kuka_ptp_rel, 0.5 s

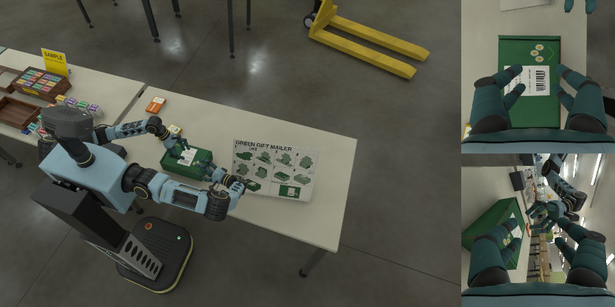R joints -15 89 -31 93 4 80 51, 334 -305 982, 15 99 -2, 14 0 99, 58, tips 19 -37 131, 19 37 131, -19 36 131, -19 -37 131. L joints 49 4 -65 93 57 -77 74, 400 -167 956, 1 -53 -85, -100 -1 0, 48, tips 18 33 132, 19 -31 131, -19 -30 132, -19 31 131. Torso joints 749. Base. Camera -276 -757 2190, 51 24 -83, 36 -93 -4

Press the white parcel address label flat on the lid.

R: PTP_REL {A1 -1.98, A2 8.92, A3 -5.26, A4 4.15, A5 8.03, A6 2.06, A7 -7.74}
R: GRIP(59.9)
L: PTP_REL {A1 0.60, A2 12.78, A3 7.21, A4 20.01, A5 7.92, A6 -8.89, A7 5.66}
L: GRIP(60.1)
